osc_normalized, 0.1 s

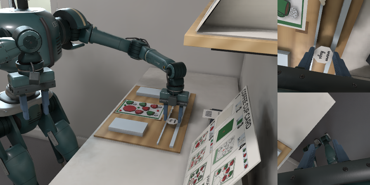R 350 -240 220, -1 0 -100, -34 -94 1, 45. L 565 245 48, 1 0 -100, 97 25 1, 47. Base. Camera 952 -687 588, -47 79 -39, 85 52 3

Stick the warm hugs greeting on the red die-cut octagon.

[0.000, 0.000, 0.000, 0.000, 0.000, 0.000, 0.18, -0.136, 0.022, 0.012, 0.001, 0.002, 0.005, 0.23, 0.000, 0.000, 0.000]
